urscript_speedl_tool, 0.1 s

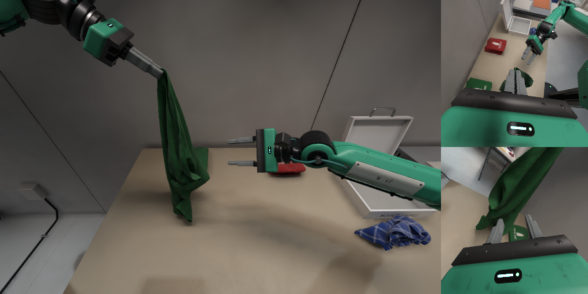R 34 315 378, -91 29 29, -2 -73 68, 49. L -146 107 416, 75 64 14, 12 8 -99, 2. Base. Head 0 38. Camera 1498, 0 62 79, 100 0 0

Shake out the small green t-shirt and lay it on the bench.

speedl(in_tool([-0.028, -0.056, -0.011, -0.19, -0.01, 0.65]), a=5) # right
rq_move(141) # right
speedl(in_tool([0.000, 0.000, 0.000, 0.00, 0.00, 0.00]), a=5) # left
rq_move(247) # left
set_base([0.000, 0.000, 0.00])
set_head([0.00, 0.00])
